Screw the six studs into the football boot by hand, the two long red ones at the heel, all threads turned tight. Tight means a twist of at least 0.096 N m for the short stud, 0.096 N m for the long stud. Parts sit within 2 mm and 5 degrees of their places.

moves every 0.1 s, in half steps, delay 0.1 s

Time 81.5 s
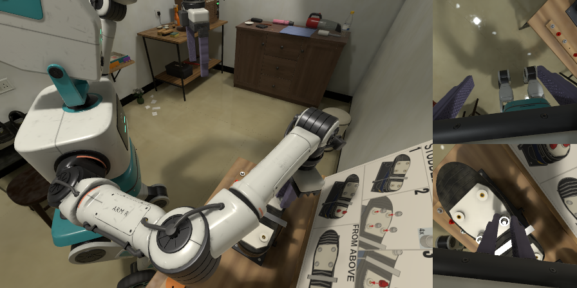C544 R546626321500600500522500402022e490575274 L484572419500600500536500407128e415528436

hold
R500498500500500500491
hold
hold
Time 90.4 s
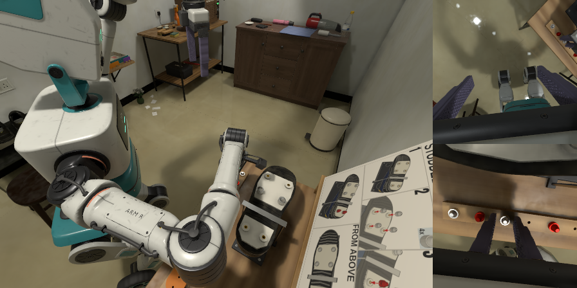C544 R513660348499600500448500414035e493586276 L484572419500600500536500407128e415528436

hold
hold
hold
R500498500500500500492
R500488500
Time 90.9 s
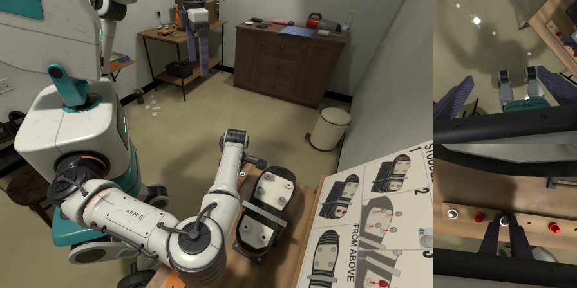C544 R513660348499600500448500414018e493586276 L484572419500600500536500407128e415528436

R500474500
R500450500
R500428500e495468502
R500412500498496499500e494460504
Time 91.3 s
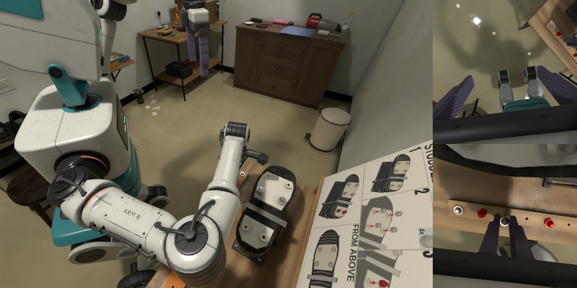C544 R513647348500600500449500414018e492582275 L484572419500600500536500407128e415528436

R500406500498492499500e493460505
R502404501500488500500
R505402498500486500500
R519406494499486502500
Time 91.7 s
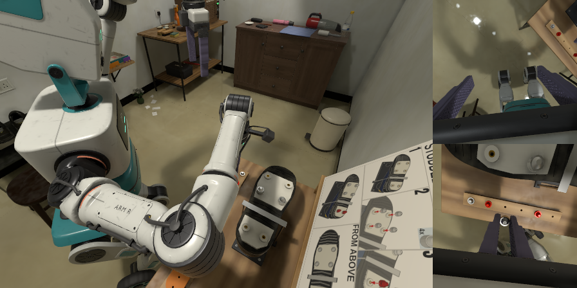C544 R514628348500600500456501410018e491573277 L484572419500600500536500407128e415528436

R535414489499484502500
R557434482500484500500
R575456476499486497500e499476520
R588478473498484499500e499474524
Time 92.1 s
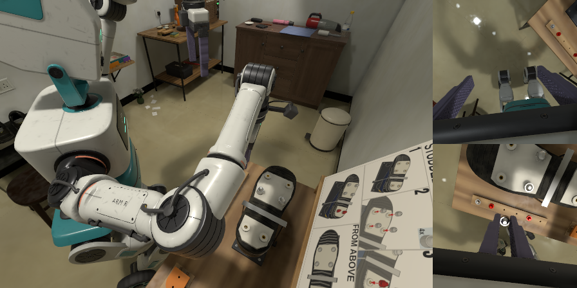C544 R525613344499600500467500406018e491568281 L484572419500600500536500407128e415528436

R594492470499484497500e506488528
R597502469499486497500e512502533
R594506470499486497500
R581510474499484497500
